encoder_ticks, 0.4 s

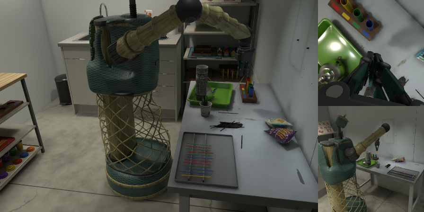R joints 122 16 56 97 -57 -58 28, 733 86 230, 2 13 -99, 59 -80 -9, 3. Torso joints 592. Base. Camera 874 -1502 778, -37 82 -45, 92 39 -4
3437,2227,2684,3153,1399,1387,2364,3,592,0,0,2048

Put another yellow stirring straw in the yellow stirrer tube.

3447,2151,2705,3133,1324,1500,2422,4,592,0,0,2048
